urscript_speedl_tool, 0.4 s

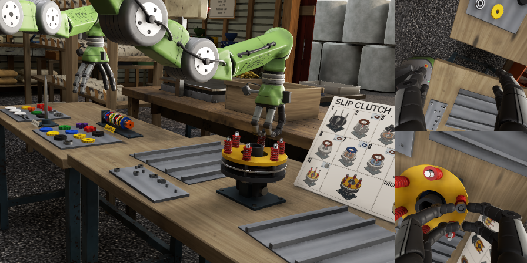R 210 272 1183, -1 100 0, 53 0 85, 18, tips 18 -16 130, 18 17 131, -18 9 128, -18 -10 129. L -357 215 1568, 0 100 0, 56 0 83, 126, tips 19 74 147, 18 -74 147, -18 -74 146, -18 74 147. Base. Camera 1250, 1 22 98, 100 -6 0

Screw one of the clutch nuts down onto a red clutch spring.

speedl(in_tool([0.016, 0.034, 0.000, 0.00, 0.00, -2.22]), a=5) # right
rq_move(205) # right
set_thumb([0.000, -0.005, 0.000]) # right
set_index([0.000, 0.005, -0.002]) # right
set_middle([0.000, 0.019, 0.003]) # right
set_ring([0.000, -0.016, 0.002]) # right
speedl(in_tool([0.000, 0.000, 0.000, 0.00, 0.00, 0.00]), a=5) # left
rq_move(0) # left
set_thumb([0.000, 0.000, 0.000]) # left
set_index([0.000, 0.000, 0.000]) # left
set_middle([0.000, 0.000, 0.000]) # left
set_ring([0.000, 0.000, 0.000]) # left
set_base([0.000, 0.000, 0.000])
